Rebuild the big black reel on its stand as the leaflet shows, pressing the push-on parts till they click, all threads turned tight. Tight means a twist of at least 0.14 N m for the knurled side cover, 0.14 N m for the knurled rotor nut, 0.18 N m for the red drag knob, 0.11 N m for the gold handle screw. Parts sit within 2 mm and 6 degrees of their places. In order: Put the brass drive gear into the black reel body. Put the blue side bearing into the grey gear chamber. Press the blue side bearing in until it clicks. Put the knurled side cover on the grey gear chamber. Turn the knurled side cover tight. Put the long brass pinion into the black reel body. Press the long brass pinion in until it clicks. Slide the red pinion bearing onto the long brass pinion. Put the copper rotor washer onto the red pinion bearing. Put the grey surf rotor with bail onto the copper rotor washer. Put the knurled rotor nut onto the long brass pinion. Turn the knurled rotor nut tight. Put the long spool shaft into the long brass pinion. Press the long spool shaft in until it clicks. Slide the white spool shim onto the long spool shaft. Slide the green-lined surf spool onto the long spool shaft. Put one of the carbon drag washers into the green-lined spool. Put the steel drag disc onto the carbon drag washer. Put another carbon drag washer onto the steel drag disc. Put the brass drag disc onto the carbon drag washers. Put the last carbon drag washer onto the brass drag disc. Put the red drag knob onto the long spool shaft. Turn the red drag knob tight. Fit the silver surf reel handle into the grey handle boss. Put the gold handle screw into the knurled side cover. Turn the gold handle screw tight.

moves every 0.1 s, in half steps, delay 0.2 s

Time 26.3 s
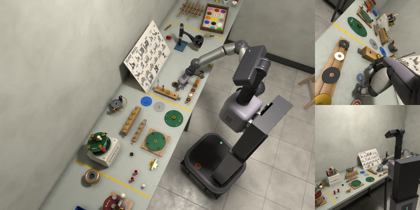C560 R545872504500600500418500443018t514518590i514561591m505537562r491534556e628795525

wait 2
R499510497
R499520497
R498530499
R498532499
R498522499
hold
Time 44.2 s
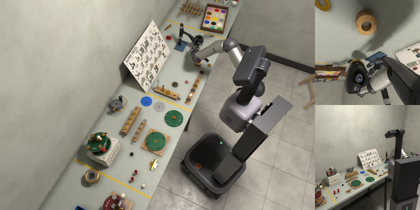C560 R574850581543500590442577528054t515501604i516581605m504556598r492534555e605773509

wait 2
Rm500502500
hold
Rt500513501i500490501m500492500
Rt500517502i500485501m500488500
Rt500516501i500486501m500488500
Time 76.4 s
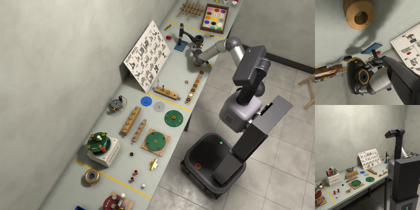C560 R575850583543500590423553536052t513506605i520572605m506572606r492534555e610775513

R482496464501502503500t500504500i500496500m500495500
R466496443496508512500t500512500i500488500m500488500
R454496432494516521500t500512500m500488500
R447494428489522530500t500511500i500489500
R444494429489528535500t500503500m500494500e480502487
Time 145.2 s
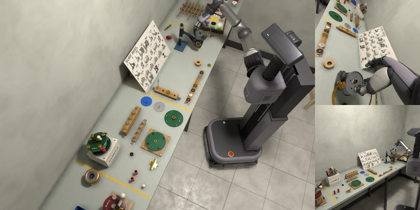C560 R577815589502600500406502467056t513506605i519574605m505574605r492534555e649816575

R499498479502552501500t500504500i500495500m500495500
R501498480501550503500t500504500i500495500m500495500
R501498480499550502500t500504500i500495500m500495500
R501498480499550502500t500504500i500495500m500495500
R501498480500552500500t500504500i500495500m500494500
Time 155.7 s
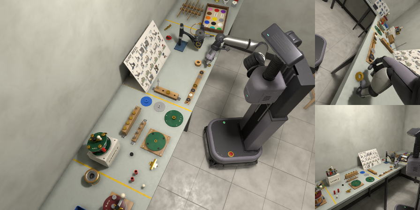C560 R597873557500600500435500424021t513516591i514563591m505537563r492533556e681835561

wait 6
R498500499
hold
hold
R498498499
hold
hold
R498506499
R498514499
R498524499
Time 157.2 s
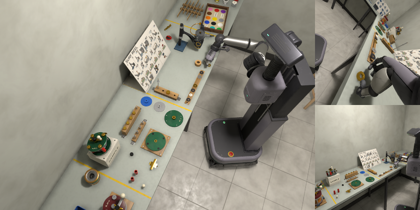C560 R597874557500600500435500424021t513516591i514563591m505537563r492533556e682834561

R498526499
R500526500
R499522497
R499516497
R499508497
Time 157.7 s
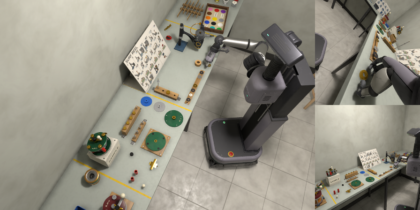C560 R597878557500600500435500424021t513516591i514563591m505537563r492533556e681834561

R501506498500498500500
hold
Rt501505500i500496501
hold
hold
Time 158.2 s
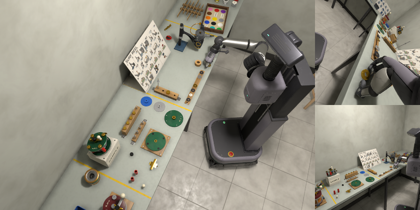C560 R597879557500600500436500423021t513516590i514563591m505537563r492533556e681834561

Ri500496501
Rt500502500i500496501
Ri500496501
R500504500t500503500i500496501
Rt500500501i500501501
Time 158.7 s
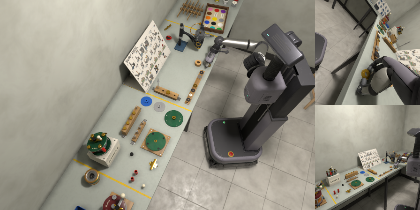C560 R597879557500600500436500423014t514520590i514557591m505537563r492533556e681834561

Rt500502499i500498499m500500499r500500499
Rt501506498i501494498m500500497r500500497
Rt501508497i501491497
Rt501507498i501492498m500500497
Rt501509498i502491498m500500497r500500498
Rr500500498
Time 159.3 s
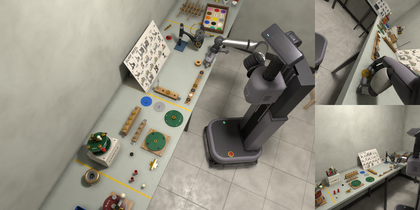C560 R597879557500600500436500423011t514522590i515555590m505537560r492534554e681834561

Rm500500497r500500498
hold
Rt501509497i501491497m500500497r500500498
hold
R501502498
R501490498m500501498r500501498
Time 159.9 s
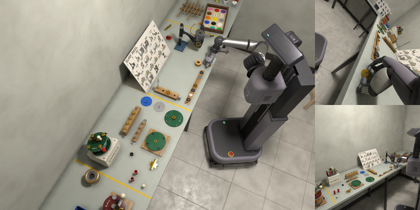C560 R597879557500600500436500423011t514523590i516555591m505537555r492534550e681834561

R500472500e500500500
R497444510500506500500e496496503
R493418523500512500500e494490508
R487400538500518500500i501491495r500501499e488484514
R485388551500524500500e481480520
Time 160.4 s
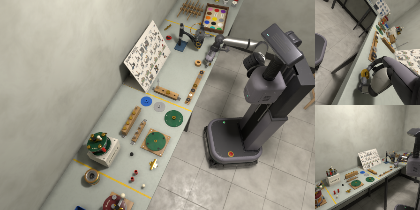C560 R597874558500600500435500424011t514523590i515555592m505538553r492535548e681834561

R484382559500526500500e475478523
R483378561500528500500e471474526
R483378561500528500500e466472528
R482378562500528500500
R480380562500528500500
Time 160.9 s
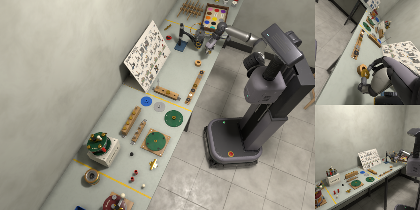C560 R594852569500600500423500436011t514523591i515555591m505538553r492535547e678830565

R476380564500528500500
R466386566501526498500
R455396567503524499500
R434424563503518499500
R421454554502512501500
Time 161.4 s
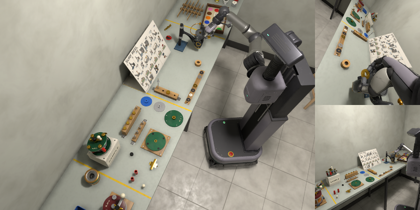C560 R589828583500600499412500452011t514523591i515555591m505538553r492535547e668822571

R430486541
R449508526
R474514511
hold
hold
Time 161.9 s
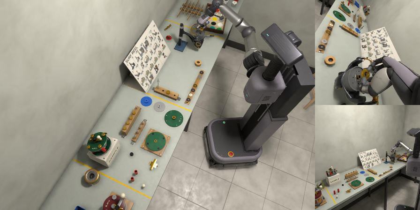C560 R576822592500600500409500458011t514523591i515555591m505538553r492535547e655813575

hold
hold
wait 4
R498510499
R498520499
R498530499
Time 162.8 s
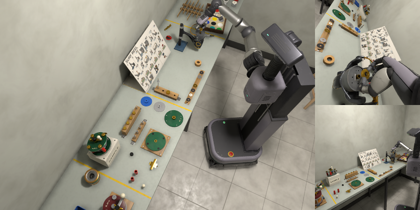C560 R576823592500600500409500458011t514523591i515555591m505538553r492535547e654812575

R501530498
R501526498
R501520498
R499512497
R499508497
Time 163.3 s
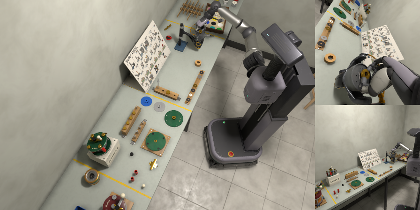C560 R576828593500600500409500458011t514523591i515555591m505538553r492535547e656814575

R499508497
hold
hold
R500502500500534500500
R500502500501568498500
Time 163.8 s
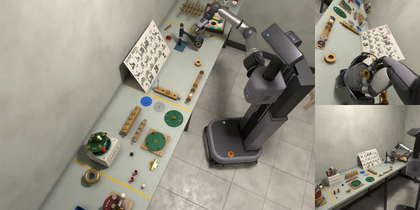C560 R576829593500600500409500458011t514523590i515555591m505538553r492535547e657814575

R503502499500596500500
R503502499500606500500
R503502499500610500500
R501502498500612500500e518502496
R501502498500612500500
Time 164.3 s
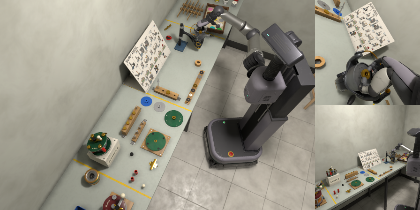C560 R576829593500600500400500506011t514523590i515555590m505538553r492535547e663816574

R501502498500606500500t501507497i501493498r500501500
R501502498502578501500t500502499i500498499r500501500
Rt500499500i500501500r500499500
Rt500497500i500502500r500499500
R498500499500506500500t500496501i500503500
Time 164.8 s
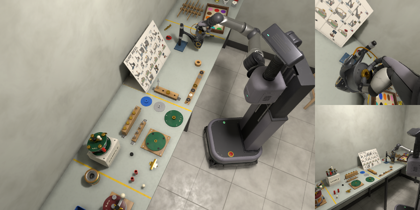C560 R577830593500600500426500568011t514523590i515555590m505538553r492536547e664815574

Rt500497500
Rt500498500
Ri500501500m500499502r500500502
R499496497i499501501m500500505r500499504
R499484497i499502501m500500505r500498505
R499472497m500500505r500499505
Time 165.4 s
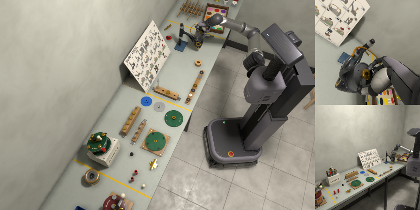C560 R577830593500600500430500571017t514518590i515559590m505537553r492535548e663815574

R499462497m500500505r500500504
R499462497m500499504r500500503
R499470497
hold
hold
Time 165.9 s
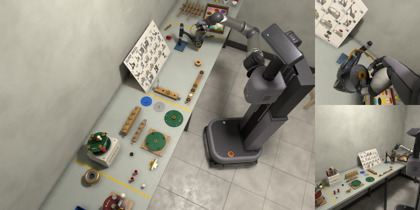C560 R577825593500600500430500571018t514518590i514561591m505537561r492534554e661814574

hold
hold
Rt503501501i500503502m500500501
Rt522513503i499515506m499502515r500500506
Rt537530496i501538503m498523538r499507528
Rt539545484i504548494m498567538r496541545
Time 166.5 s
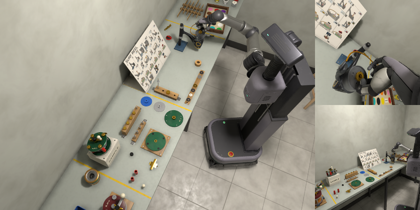C560 R577823593500600500430500571018t516519591i514562593m505536563r492533555e661813574

Rt520552473i508543485m499584513r494578528
Rt497545472i507524486m500571486r495578502
Rt491527482i505509492
Rt493511493i501499501m499521485
Rt498496504i496481516m500495502r496506496
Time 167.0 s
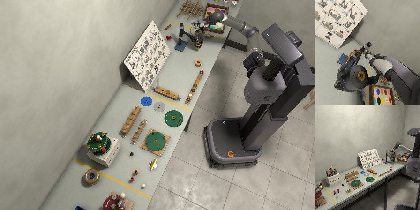C560 R577823591501600500429501571021t555580566i520618584m504608601r490598599e661813574

Rt494482511i492453524m500442514r500466513
Rt484470511i493436520m501416488r504428499
Rt474462502i498443508m502427465r506427469
Rt475468496i500466499m502461460r505453459
R500500500t484481494r502485470
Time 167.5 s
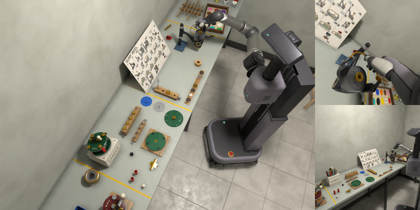C560 R576823593500600500430500571000t540565575i513567608m503556596r488562598e660813574

Rt491490496m500499493
Rr500499494
R502498496501496503500t497497499i501496499r500500496
R504498496503492504500i501496499r500501497
R508500493507484508500t499499499
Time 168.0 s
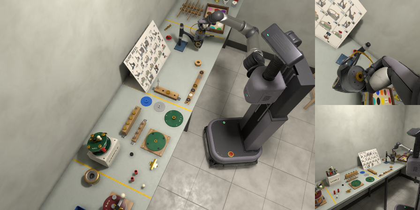C560 R577823593500600500429500571000t519539568i514544606m505537563r492533558e661813574

R514500489509476513500
R518500487513468518500
R523500485516464522500
R522502487516464522500
R522504487514466521500
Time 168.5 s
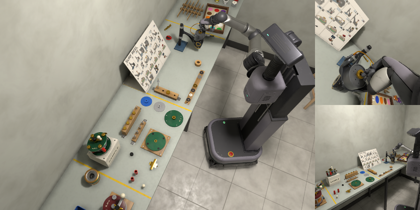C560 R579823591490599506419489558000t517537567i515541605m505537563r491534556e669818572

R513510491510472516500
R503518495506482510500
R496520500
hold
hold
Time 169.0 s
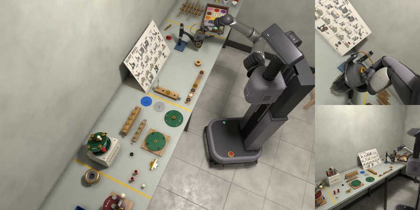C560 R581825590479597510412477542000t517537567i515541605m505537563r491534556e676824568

hold
hold
R485500490i499501500
R470500485
R458500490i499502501
R456500502
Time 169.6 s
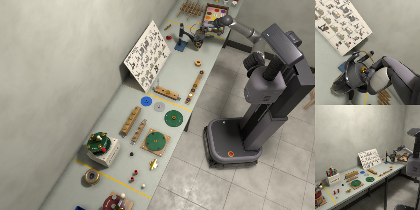C560 R581826590478597510412476542000t517537567i515539604m505537563r491534556e677824567

R464500522i498507503
R479498537i498510504
R502498544
R525500544i498509503
R540500523i499504501
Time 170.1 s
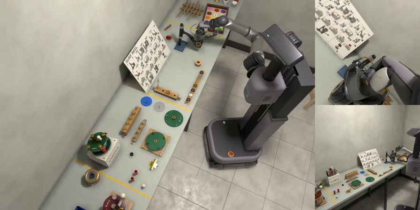C560 R573826590479597510412477541000t517537567i515535602m505537563r491534556e671821570

R542496497
R531496471i499501500
R515496461
R496498455i500496499
R473498455500498500500i500496499
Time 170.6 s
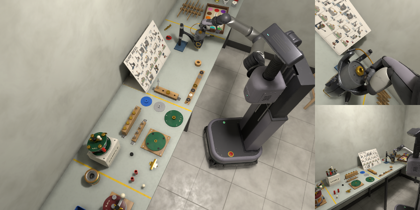C560 R580827595478597510412476542000t517537567i513547607m505537563r491534556e675823568

R455498466i500497499
R445498485i499502501
R459500519i499504501
R479500541
R505502543i499506502
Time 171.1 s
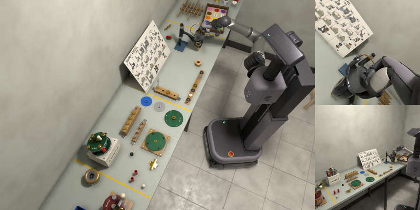C560 R576826588479597510412476541000t517537567i515535603m505537563r491534556e674822569

R527500540
R540500523i499502501e522520487
R542498497i499501500
R530496472
R515498461
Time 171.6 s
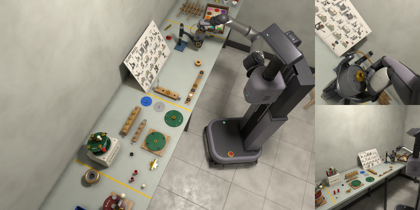C560 R576827596478597510412476542000t517537567i514544606m505537563r491534556e673822570

R493498456i500498499
R475498456i501495499
R456498462
R445498472i501494498
R444498487i501494498
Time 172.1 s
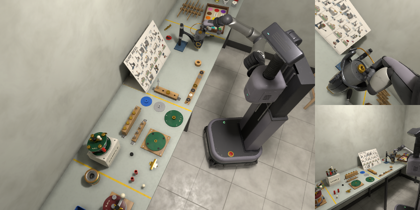C560 R581827594478597511413476544000t517537567i513547606m505537563r491534556e676824568

R454500497i501495498
R481498506i502487496
R523498525i501491497
R542500524i500502501
R545502505i500499500
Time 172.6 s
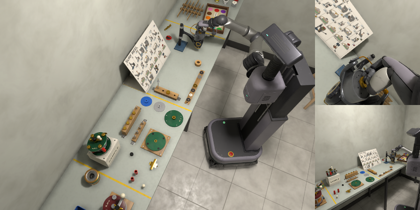C560 R573827592479597511412476541000t517537567i514540604m505537563r491534556e671821570

R534498477
R516496459i501495498
R494498454i501493498
R473498455i502489497
R457498465i503485496
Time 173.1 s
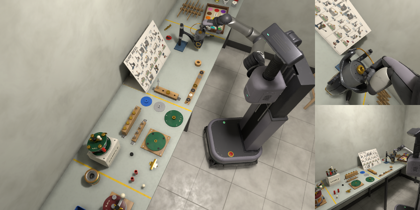C560 R581827594478597510413476542000t517537567i513547607m505537563r491534556e676824568

R446498475i503484495
R448498487i503486495
R458498494
R479498498i501492497
R505498503i501492497
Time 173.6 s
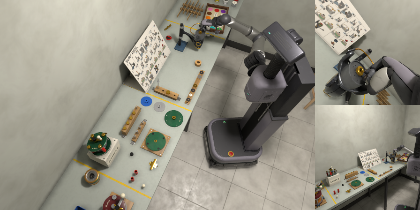C560 R577827595478597511413476544000t517537567i515539604m505537563r491534556e672821570

R538498508
R548498502i501494498
R539498480
R522498457i502489496
R495498453i501492497
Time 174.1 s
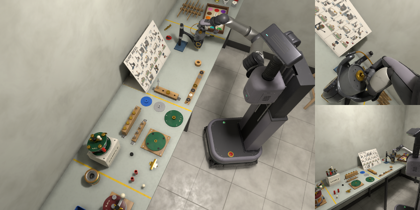C560 R577827595478597510412476542000t517537567i514544606m505537563r491534556e674822569

R472498459i501493497
R462500483i500502501e473494513
R460500504i499504502
R469498522i499506502
R479498537i498508503
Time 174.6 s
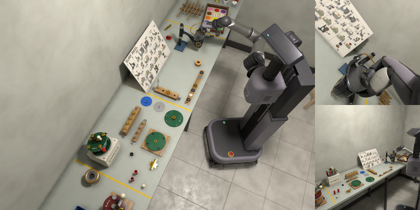C560 R578827589479597510412476541000t517536568i515534602m505537563r491534556e675822569

R502500546i498509503
R525500544i499507502
R542500524i499504501
R547496497
R534496472
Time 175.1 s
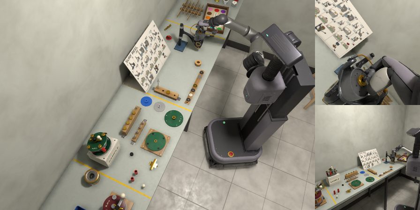C560 R574827594479597510412476541000t517537567i514542605m505537563r491534556e671822570

R518498460
R506498465i500498500
R497498471i500497499
Ri501497499
Ri500498499
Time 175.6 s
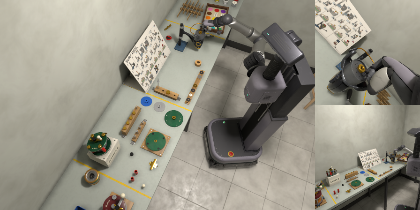C560 R582827593478597510413476542000t517537567i514543606m505537563r491534556e677824567

R496500498i500499500
hold
R494500495
R480498486i499503501
R467498485
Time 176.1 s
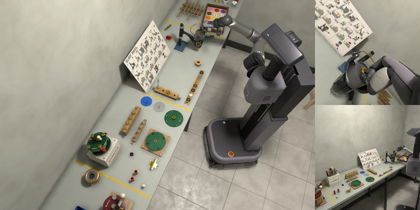C560 R580827590478597510412476541000t517537567i515537604m505537563r491534556e676824567

R458498494
R461500511
R469500529i499506502
R490500542i499507503
R514500547i499508503
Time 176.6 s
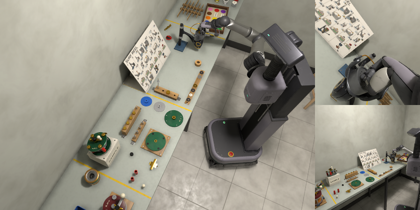C560 R576827589478597510412476541000t517537567i516533602m505537563r491534556e673822569

R534500535i499507502
R546498510i499504501
R538496483
R524498465i499501500
R504498457i499500500
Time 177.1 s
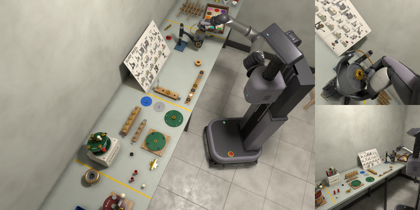C560 R577827596478597510412476542000t517537567i514544606m505537563r491534556e674822569

R485498454i500496499
R464498460i501495499
R448498469i501491498
R445498481i502490497
R449498494i502491497
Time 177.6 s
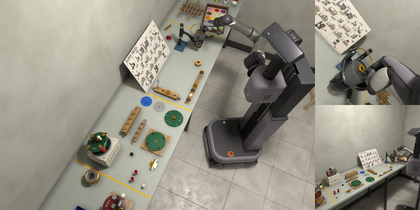C560 R581827593478597511414476544000t517537567i513550607m505537563r491534556e676823568

R472498506i502488497
R512498529i502487496
R536500530i500501500e519516489
R543502513i500497499e523524485
R540500487e526522484
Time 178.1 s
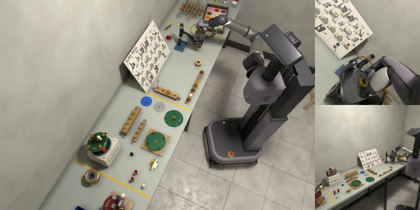C560 R573826593478597510412476541000t517537567i514541605m505537563r491534556e671821570

R527498464
R514490460500498500500i501494498
R501478467i501494498
R491470478500490496500i501496498
R488474494498482490500i500501500
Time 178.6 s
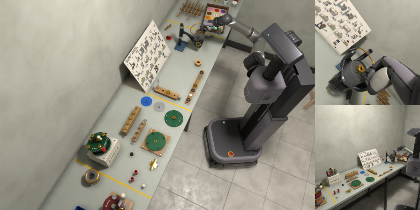C560 R581826592478597510412476542000t517537567i515539604m505537563r491534556e676824568

R487480503497474485500i499503501
R487486504496468482500
R486486502495464479500
R484486501495462479500
R485486503495462479500
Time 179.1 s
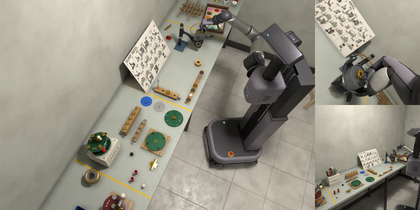C560 R579822591484598506407482531000t517537567i515540604m505537563r491534556e672821570

R485488503497464480500
R487490503497470485500
R491492500497478487500
R494494499499486493500
hold
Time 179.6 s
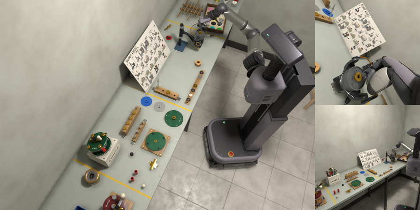C560 R577820592497600501400496506000t517537567i514540604m505537563r491534556e662815574

hold
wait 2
Rt500500502i500503501
Rt499498514i499515503m500500509
Rt498484532i501532503m499510527
Rt496465535i502541500m500535540
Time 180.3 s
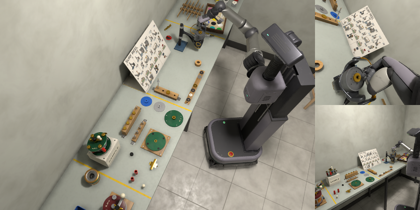C560 R576820592500600500400500500000t517537568i514541605m505537563r491534556e660814574

Rt496456522i505535497m500547532
Rt498466506i505521496m501540516
Rt499481498m501525502
hold
hold
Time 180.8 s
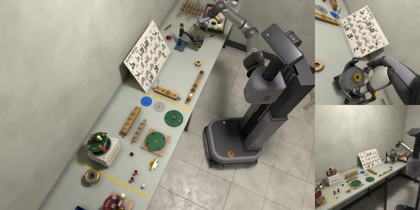C560 R576820592500600500400500500072t513497605i518587605m504578606r491534556e660814574

hold
Rt500501501i500499500m500499500
Rt500515501i500491501m500490500
Rt500517501i500488501m500487500
Ri501489500m500488500
